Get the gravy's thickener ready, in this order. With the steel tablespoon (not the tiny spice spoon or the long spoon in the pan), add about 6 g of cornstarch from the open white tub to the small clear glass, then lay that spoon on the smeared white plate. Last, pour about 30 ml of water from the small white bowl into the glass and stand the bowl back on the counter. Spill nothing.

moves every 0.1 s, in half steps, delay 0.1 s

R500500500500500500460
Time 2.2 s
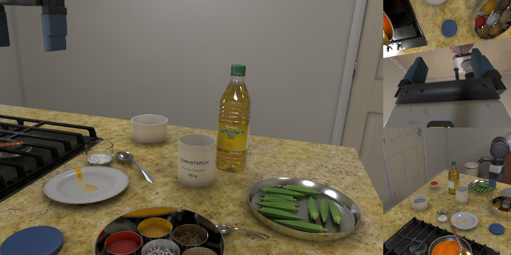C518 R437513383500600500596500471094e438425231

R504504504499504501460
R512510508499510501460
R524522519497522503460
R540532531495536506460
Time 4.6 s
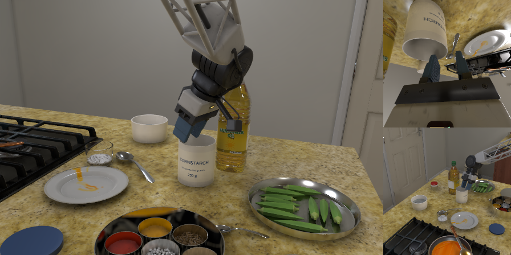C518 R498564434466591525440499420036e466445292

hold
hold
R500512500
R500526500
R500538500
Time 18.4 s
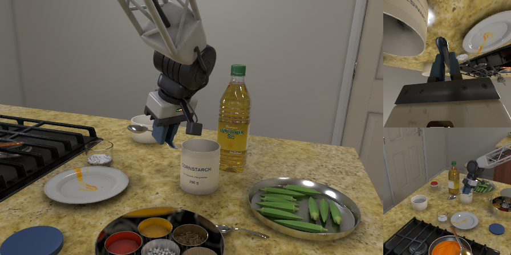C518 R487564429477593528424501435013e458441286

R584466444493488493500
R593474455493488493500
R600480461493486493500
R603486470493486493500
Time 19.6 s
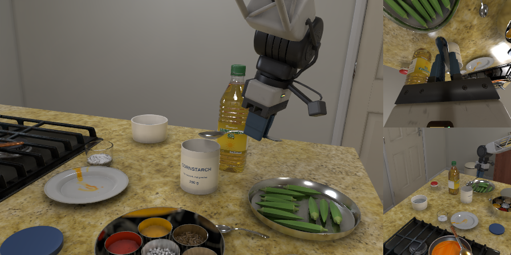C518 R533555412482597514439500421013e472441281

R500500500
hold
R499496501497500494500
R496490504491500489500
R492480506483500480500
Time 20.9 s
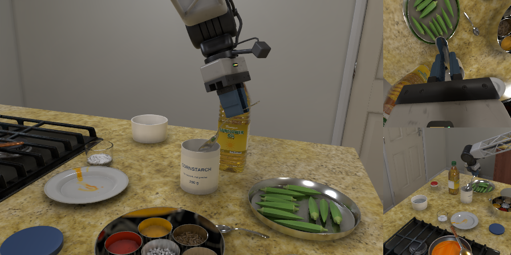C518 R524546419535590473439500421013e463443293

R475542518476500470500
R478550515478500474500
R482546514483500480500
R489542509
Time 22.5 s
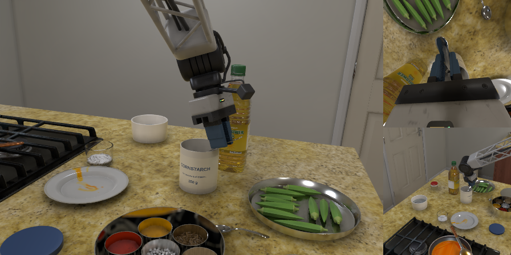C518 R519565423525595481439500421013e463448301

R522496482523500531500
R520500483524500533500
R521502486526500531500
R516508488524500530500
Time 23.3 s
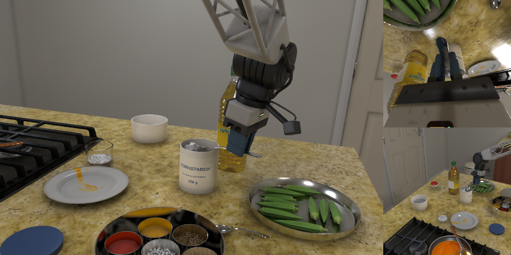C518 R526566418481597515439500421013e472443288

R506496497523500529500
R504488498517500520500
R504486498510500512500
R501488499
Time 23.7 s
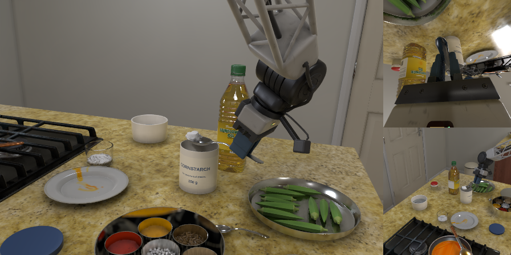C518 R527565417464589528439500421013e476444286

hold
hold
hold
hold
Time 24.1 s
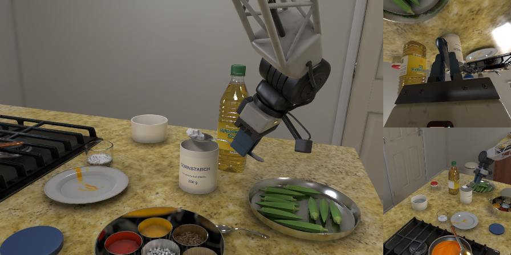C518 R527564417463588529439500421013e476443285

hold
R500500500501500501500
hold
R496498502
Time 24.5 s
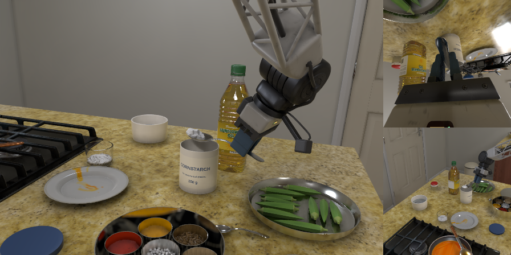C518 R527564417463588529439500421014e476443285

R486498509500498500500
R471496517500496500500
R450494531500492500500
R433490541500488500500
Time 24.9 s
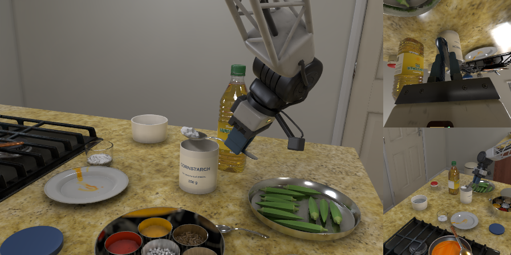C518 R523564419462588528440500420014e475444285

R423490549500488500500
R419488551500488500500
R418488552500486500500
R418488552501486501500
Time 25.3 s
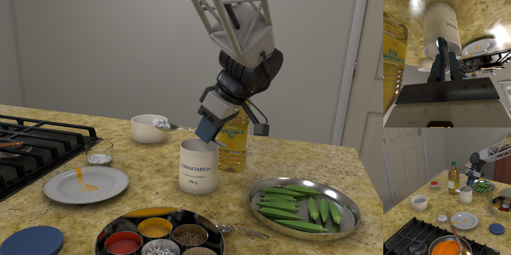C518 R506561429460589524448500415014e471444290

R416490551500488503500
R415492552499488501500
R418502552500486500500
R422522548501488501500
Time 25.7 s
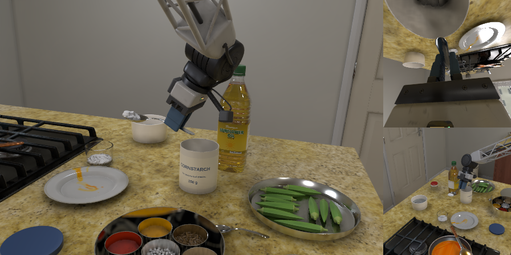C518 R488560441458589520457500410014e465446296

R433546541501490501500
R445564534500492497500
R459564525495494490500
R468540517494496483500
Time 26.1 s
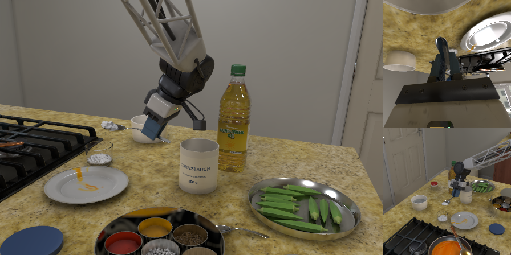C518 R475570449458589516463500407014e462451306

R481510509490498472500
R486482506489500468500
R490470505487500464500
R489472503486500465500
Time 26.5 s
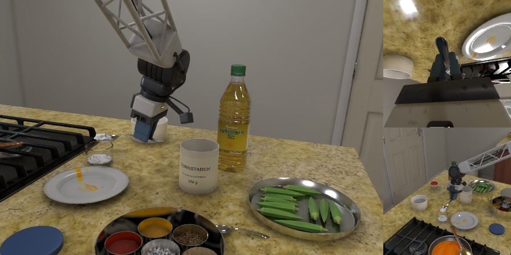C518 R471571451476597509464500407013e457452309

R487470505486500465500
R485468505487500464500
R483470506487500464500
R480474507486500465500
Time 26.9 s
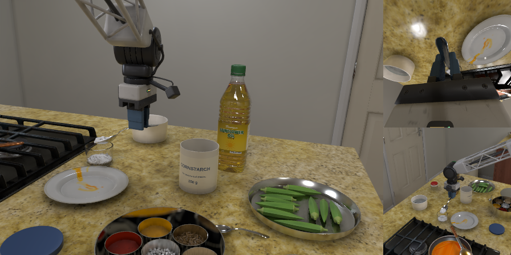C518 R468565452502600499465500406013e450451310

R479476508486500465500
R475474510487500464500
R472476510487500464500
R471478511487500464500
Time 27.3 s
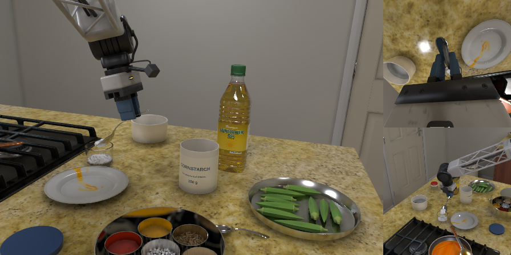C518 R463560454528596490464500407013e444453313

R469480513487500464500
R468482511486500465500
R467480513486500465500
R465484514486500465500
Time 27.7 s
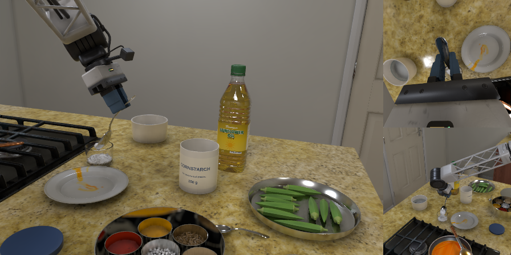C518 R457555456551584481465500406013e436456319

R464484513487500464500
R461486513487500464500
R464488513486500465500
R462492515486500465500
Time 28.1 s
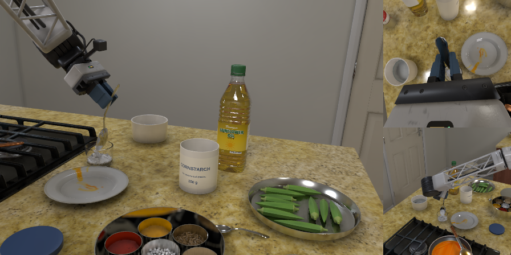C518 R449552459571566474465500406013e429462326

R462496515487500464500
R462498515487500467500
R469500513489500471500
R472502510490500475500
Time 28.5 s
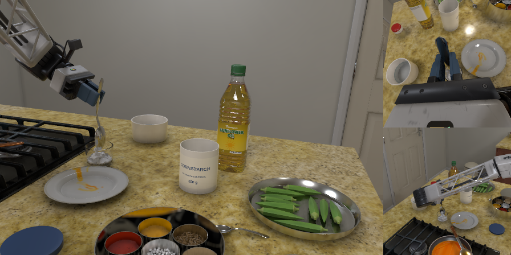C518 R441551462584544468465500406013e422469334

R479502508493500480500
R485504505495500487500
R492502503
R497500500497500497500
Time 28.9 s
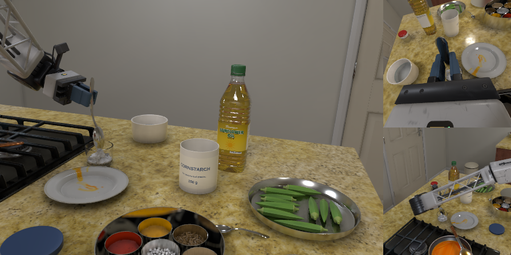C518 R437551464589532467465500406013e418474338

hold
R500500500
hold
hold
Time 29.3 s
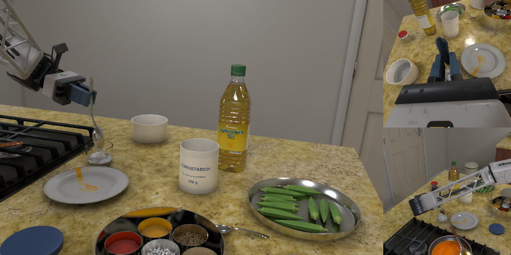C518 R437551464589531466465500406013e418475339

hold
R507490498503500506500
R515478495505500513500
R528462487510500525500
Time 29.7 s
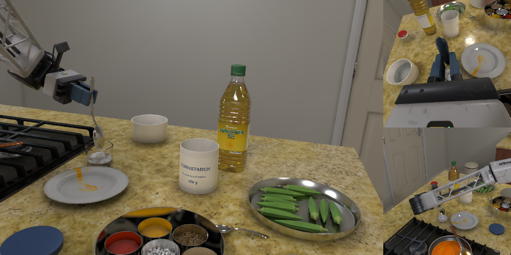C518 R438550463588534467465500406013e418474338

R537458477513496536500
R545470462513490545500
R543494453511482548500
R541512448509478549500
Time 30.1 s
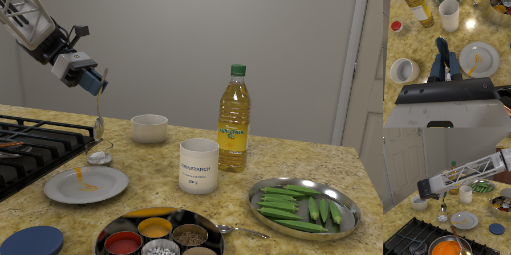C518 R446543457577558475470498405014e424463326

R540520447509478549500
R537530450508478548500
R535534453508478548500
R532538459505478548500
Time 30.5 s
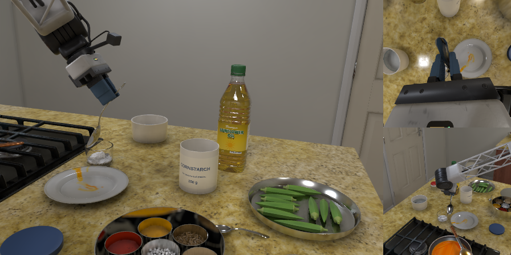C518 R454549447555583490487497401014e433450308

R529540462504476549500
R525548466501476550500
R521548471498478550500
R516554474495478550500
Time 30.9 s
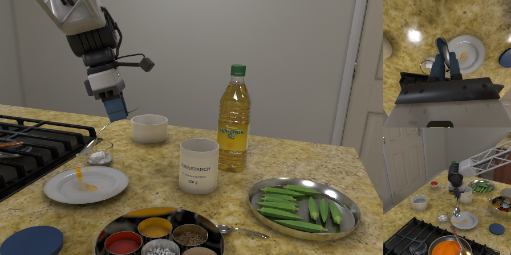C518 R460558439524597499505497400014e441444298

R509556476494476548500
R503560476492476547500
R499562477492478547500
R496562483493482540500
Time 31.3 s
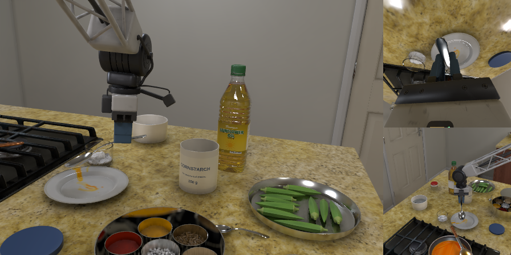C518 R462570433490599495523498403014e448445299

R495562487494486530500
R495558493495492520500e517516537
R498552496498496511500
R499542499497500506500
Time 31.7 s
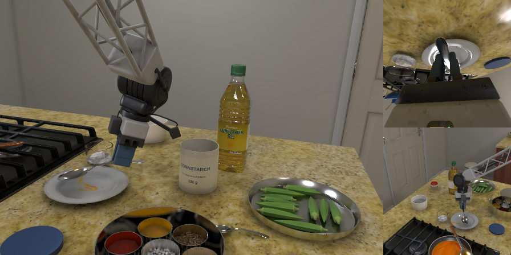C518 R461582431471595491531500405014e453449305

R500530500499500504522
R501518501
R500506500500500500500
hold
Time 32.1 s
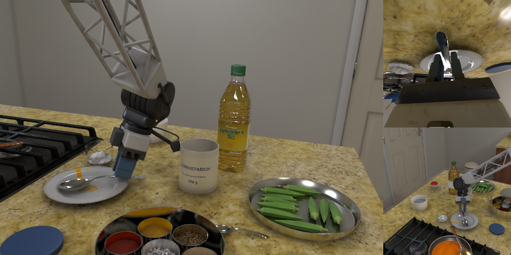C518 R461588431469594490531500405026e454452309

hold
hold
hold
hold
R500488500
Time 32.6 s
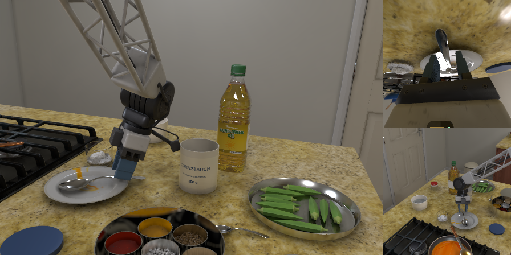C518 R461588431469594490531500405036e454452309

R500472503
R502448510501500499500
R504432522501498496500
R511438553503498494500
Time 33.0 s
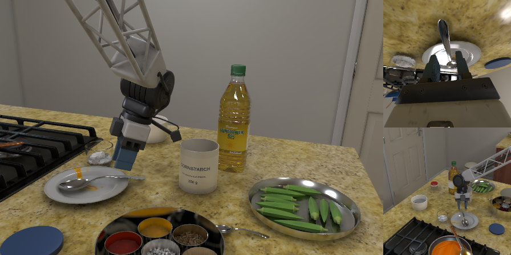C518 R461580432470595490531500405036e454450307

R517460583505498491500
R520472600506496487500
R519476604506496487500
R521486605508496488500
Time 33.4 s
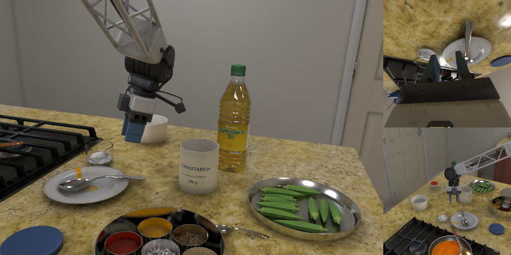C518 R464571450477597493534501406036e454453313

R522492607508496488500
R522498607509496487500
R522506607509496487500
R522512607509496487500
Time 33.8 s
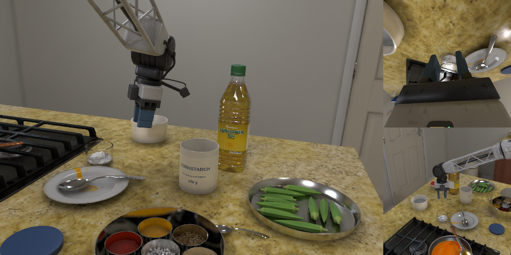C518 R469569472486599498537503407036e454463327

R521518605509498487500
R519520598508498488500
R517520588507496490500
R513514563505498491500
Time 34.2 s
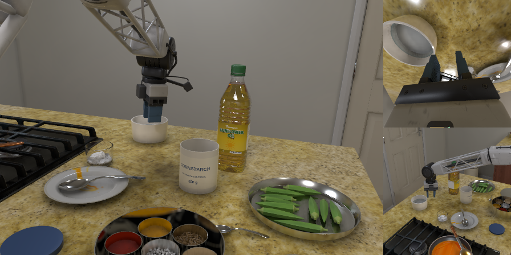C518 R473572494494600503539505408036e455477342

R508510539504498496500
R505504518
R502504507501500499500
hold
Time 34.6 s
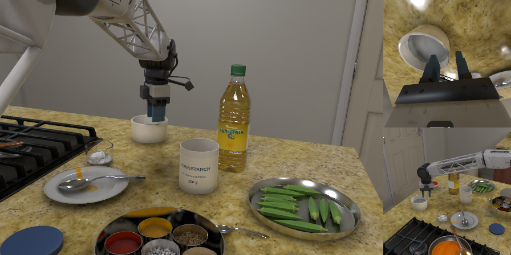C518 R475574501497600505541506409036e456484349

hold
hold
hold
R499510499
R499522499
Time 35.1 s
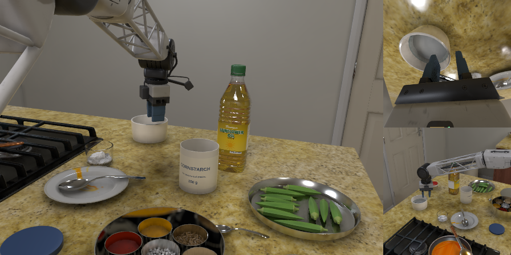C518 R474574501498600505540506409036e456484349

R497534497
R498538496
R497536497
R499528499
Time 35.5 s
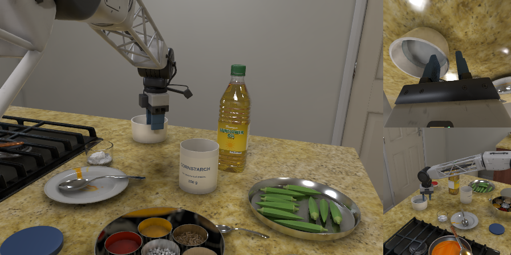C518 R474581501498600505540506409036e456485350

R499514499
hold
hold
R500502500500500500464
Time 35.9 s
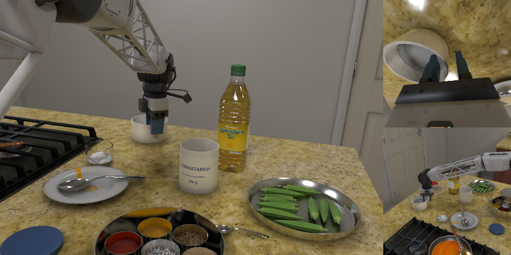C518 R474584500498600505540506409036e456486350

hold
R500500500
hold
hold
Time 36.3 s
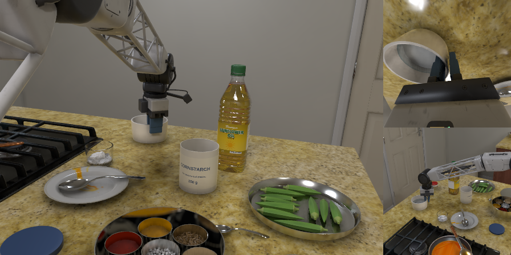C518 R474584501498600505540506409007e456486350

hold
hold
hold
R499494499
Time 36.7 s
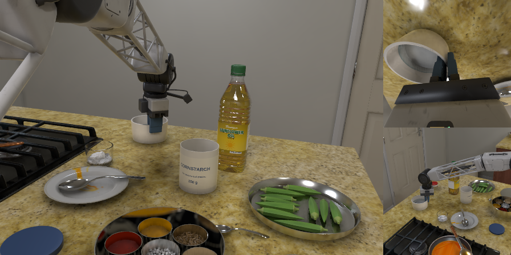C518 R474584501498600506540506409007e456486350

R499486499
R500470497
R501456496
R505444483503498500500
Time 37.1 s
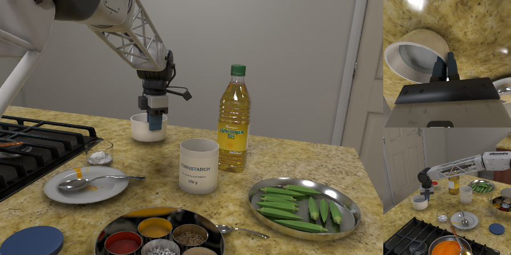C518 R474580500498600504540505409007e455485350

R508446467
R514454446504496498500
R519468428506494497500
R523474415506492497500
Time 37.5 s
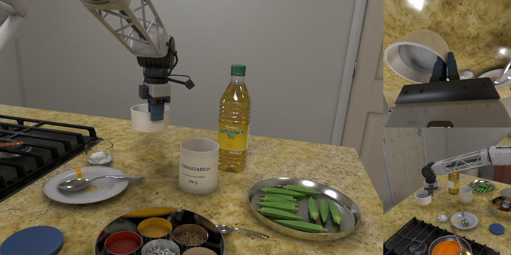C518 R476571491499600506543505410007e455477342

R521478411505492494500
R513480417507492490500
R501482428511494485500
R486486447512496481500
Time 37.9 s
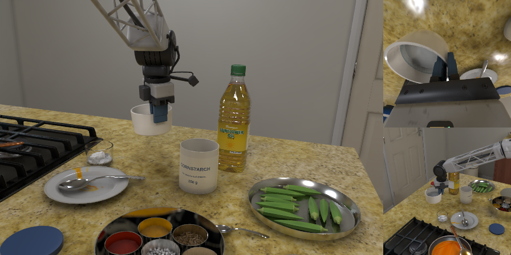C518 R480568473505599510548506413007e455463326

R473488464513498480500
R466494475513500480500
R467492480512500481500
R471492487512500484500
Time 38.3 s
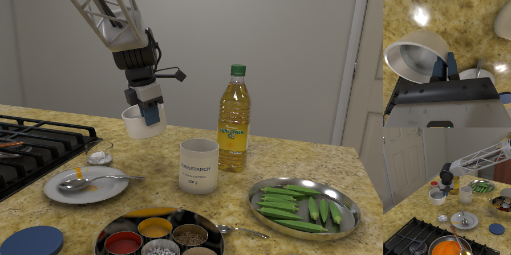C518 R475566466521596518550506414007e450455315

R477496490509500487500
R485494492508500491500
R488498495504500496500
hold
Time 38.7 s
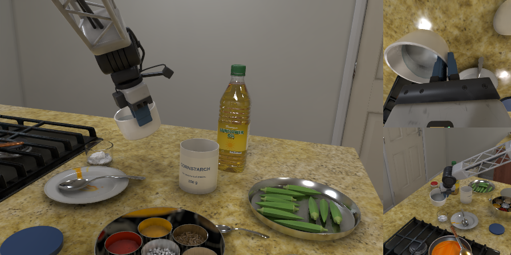C518 R470565463529593523550506414007e446452311

hold
R500496500503500500500
R500496500
hold
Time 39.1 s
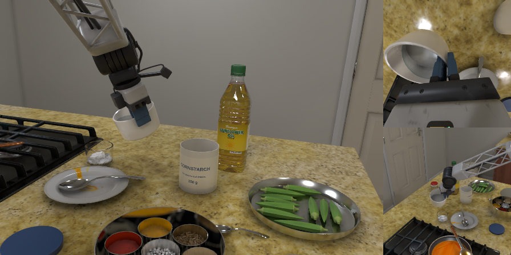C518 R470565463530593523550506414007e445452311

hold
hold
hold
hold
